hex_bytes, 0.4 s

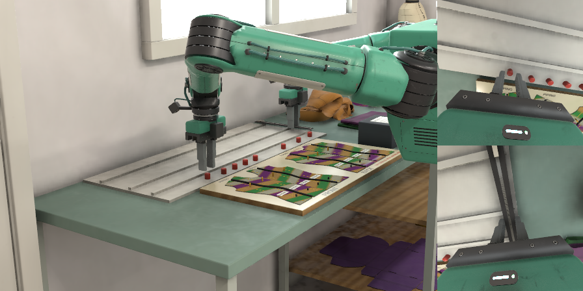R 236 501 2176, 0 100 0, 60 0 80, 23. L -42 485 1662, -1 100 -1, 60 1 80, 24. Base. Camera 532, -1 25 97, 100 2 0

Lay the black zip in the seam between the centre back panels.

6326B16E6800800800D59800800800800800800C79800800800
